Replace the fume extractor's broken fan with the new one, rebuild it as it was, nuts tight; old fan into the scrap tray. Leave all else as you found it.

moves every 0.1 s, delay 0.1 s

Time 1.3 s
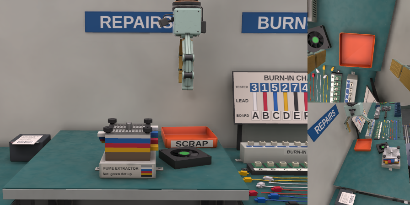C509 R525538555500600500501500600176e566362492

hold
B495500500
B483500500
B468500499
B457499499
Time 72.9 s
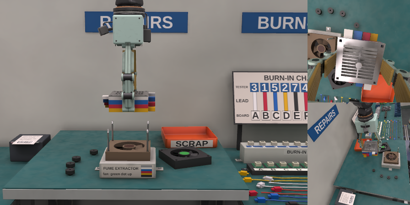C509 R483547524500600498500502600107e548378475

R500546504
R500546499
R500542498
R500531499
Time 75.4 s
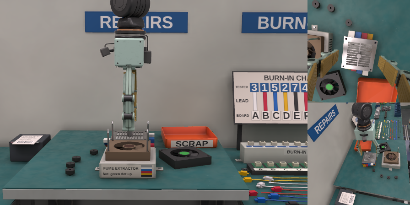C509 R483557528499600500500500600118e545384479

R501466470
R502482456
R502494448
R502500445
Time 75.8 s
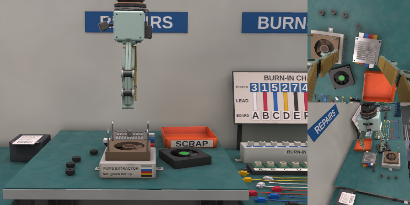C509 R483542516499600500500500600118e550372469

R502500446
R503503447
R502509451
R502527468
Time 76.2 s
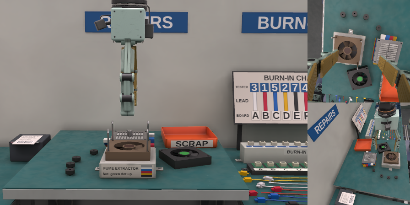C509 R484543493499600501500499600118e549366456

R500544488
R500547499
R500535500
R500522500
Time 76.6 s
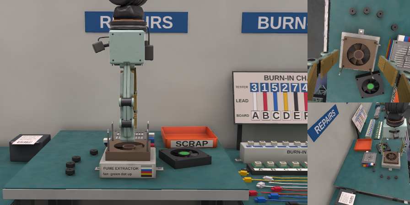C509 R485558485501600500500500600118e540373455

R499514501
R500507500
hold
hold
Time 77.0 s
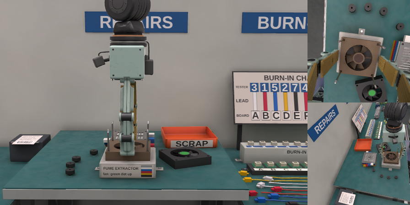C509 R485565485500600500500500600119e537378458

hold
hold
R500500500500500500485
hold
hold
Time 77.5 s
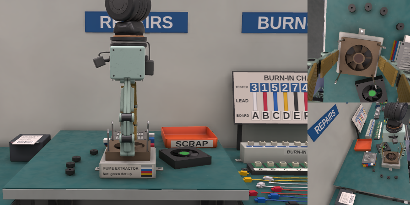C509 R485565485500600500500500600118e537378458

hold
hold
hold
R500498500
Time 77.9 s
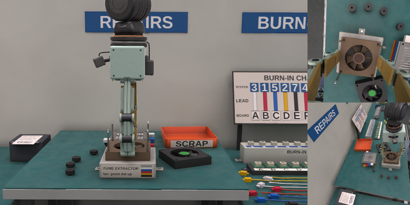C509 R485565485500600500500500600107e537378458

R500487500
R500475500
R501467500
R500466500
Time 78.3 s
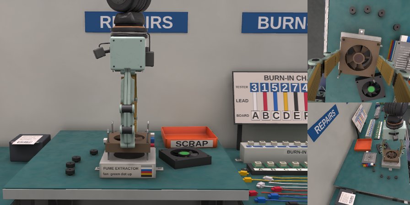C509 R485558485499600500500500600107e540374456

R500465500
R501467503
R511476517500499499500
R521486534
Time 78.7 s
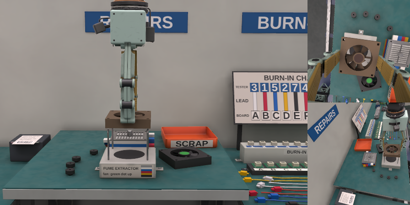C509 R486543486500600500500500600107e547365453

R527494543500499500500
R530498545
R531500546501499500500
R531500547
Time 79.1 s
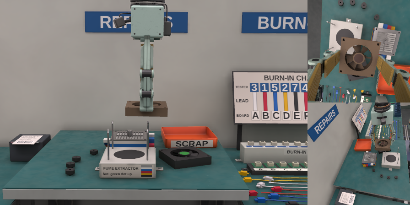C509 R497541504499600499498501600107e556363462

R530500546501499499500
R530500546
R530500546
R530500547502499499500
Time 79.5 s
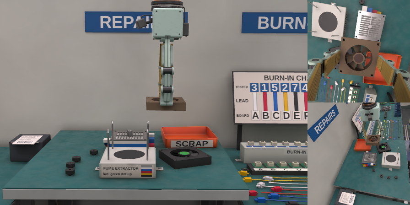C509 R510541524499600498497502600107e564364474

R530500547
R530502546
R527511542502499499500
R524524536
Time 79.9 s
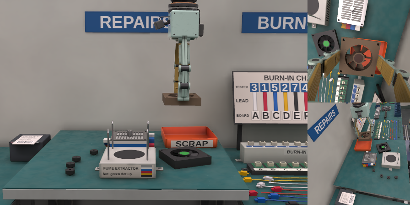C509 R523541544499600499496501600107e572366486

R514539523502499499500
R505547509
R500545501
R500533499502499500500
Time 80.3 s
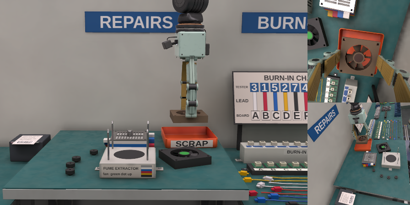C509 R528558553500600499494501600107e572377497

R500517499
R500506499
hold
hold
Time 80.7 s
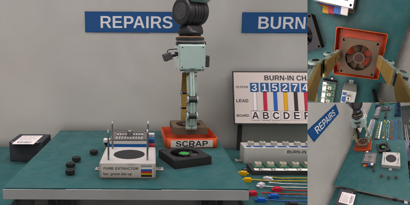C509 R528565552500600500493500600107e568382501

hold
hold
hold
R499499500
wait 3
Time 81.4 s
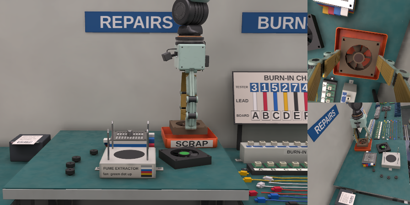C509 R528564552500600500493500600107e568382500

R501509500
R501518501
R501520501
R501514500
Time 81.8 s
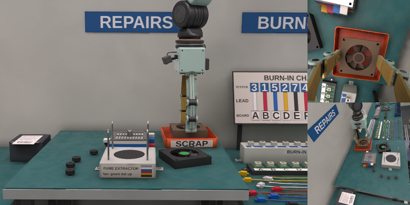C509 R528568552500600500493500600107e567384502

R500508500
R500505500
R500502500
R500501500
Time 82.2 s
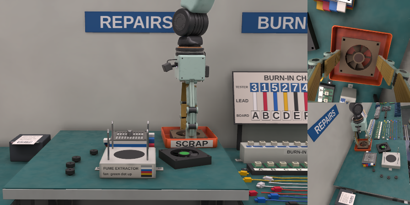C509 R528573552500600500493500600107e566388504

hold
hold
R500500500
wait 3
R500500500500500500510
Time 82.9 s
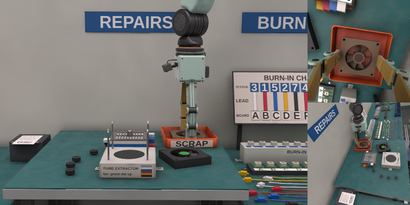C509 R528573552500600500493500600107e566388504

R500500500500500500506
hold
hold
hold
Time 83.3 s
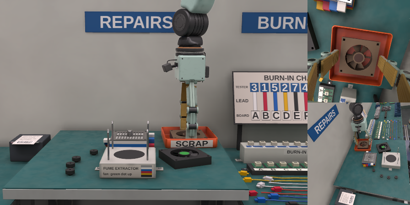C509 R528573552500600500493500600114e566388504

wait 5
R501500500
hold
hold
hold
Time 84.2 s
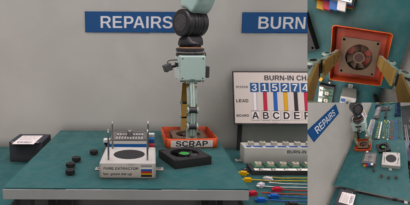C509 R529573552500600500493500600113e566388504

R500489500
R499477500
R500464500500498500500
R500458500500497500507
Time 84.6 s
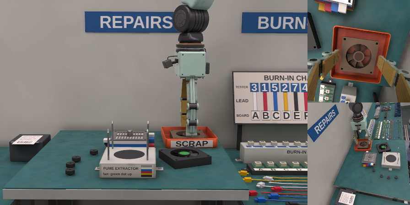C509 R528568552500600500493500600113e568384502

R500451500500496500500
R499450496499495499500
R497463481499495499500
R495478463499495499500
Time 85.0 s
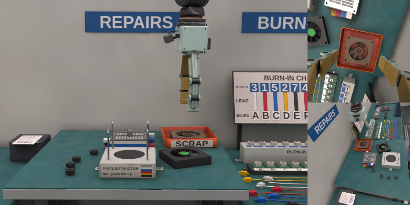C509 R528548552499600501487499599120e574371493

R493491451499495499500
R492497448499495499500
R491500446499494500500
R492500446499494500500
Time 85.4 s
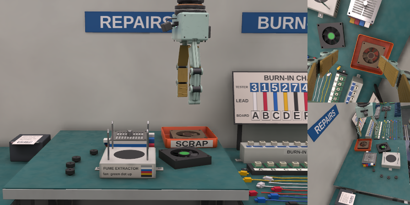C509 R526542534500600501480499598120e573363481

R493502446498495500500
R492505448498495500500
R494519458498495499500
R496536471498495499500
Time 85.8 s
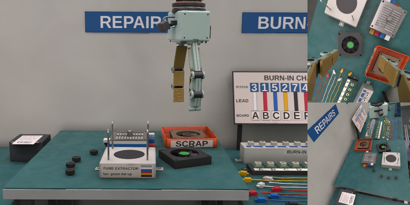C509 R522543511499600502472498596120e569358469

R498549486498495500500
R499551496498495501500
R500543500498496501500
R500532501499497500500
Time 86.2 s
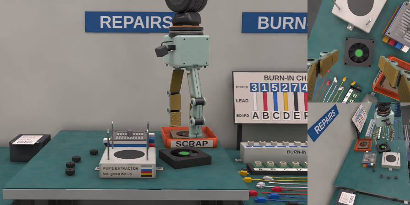C509 R521561503500600501465499594120e557368473

R501515500
R500505500
hold
R500500500
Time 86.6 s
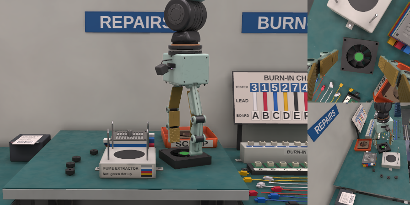C509 R521570503501600500463501593120e553375477

hold
hold
R500510500
R501519501500499501500
